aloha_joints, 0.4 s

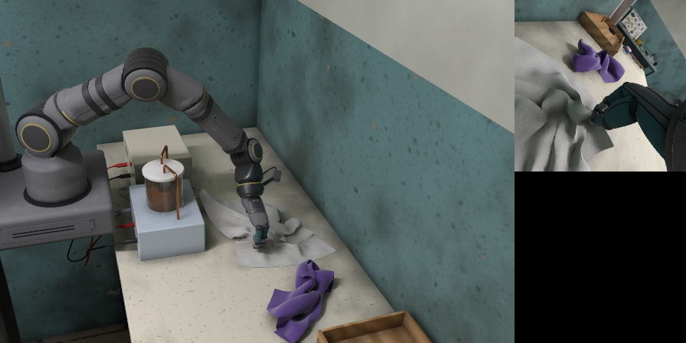R joints 26 52 22 93 110 -59 -47, 496 -174 33, 0 0 -100, -8 -100 0, 0, tips 15 30 105, 18 40 105, 3 41 105. Torso joints 582. Base. Camera 139 -1168 836, 28 82 -50, 95 -31 4
[0.454, 0.914, 0.381, 1.620, 1.913, -1.026, -0.818, 0.00, 0.015, 0.030, 0.105, 0.018, 0.040, 0.105, 0.003, 0.041, 0.105, 0.582, 0.000, 0.000, 0.000]

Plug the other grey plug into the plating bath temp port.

[0.510, 0.924, 0.376, 1.535, 1.929, -1.022, -0.935, 0.00, 0.018, 0.071, 0.080, 0.014, 0.015, 0.089, 0.005, 0.027, 0.096, 0.582, 0.000, 0.000, 0.000]
